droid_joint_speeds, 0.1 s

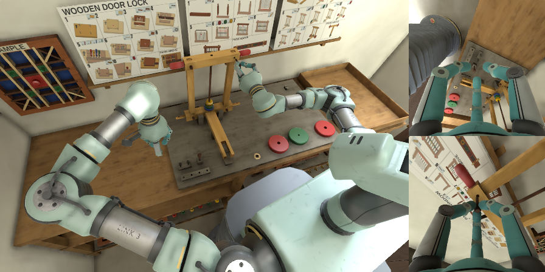R joints 72 42 -80 122 22 -108 6, 641 -218 1227, 98 -19 0, 17 90 -41, 9, tips 0 -10 146, 11 7 146, -12 7 146. L joints 106 46 -92 107 142 -117 -34, 470 229 1165, 0 0 -100, 71 71 0, 28, tips 0 22 146, 19 -11 146, -19 -11 146. Torso joints 471. Base. Camera 69 275 1780, 49 -28 -83, -48 -88 2

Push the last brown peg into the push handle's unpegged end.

[0.05, 0.06, -0.06, -0.03, -0.06, 0.21, -0.05, 1.00, 0.000, 0.000, 0.000, 0.000, 0.000, 0.000, 0.000, 0.000, 0.000, 0.00, 0.00, 0.00, 0.00, 0.00, 0.00, 0.00, 0.81, 0.000, 0.000, 0.000, 0.000, 0.000, 0.000, 0.000, 0.000, 0.000, 0.000, 0.000, 0.000, 0.00]
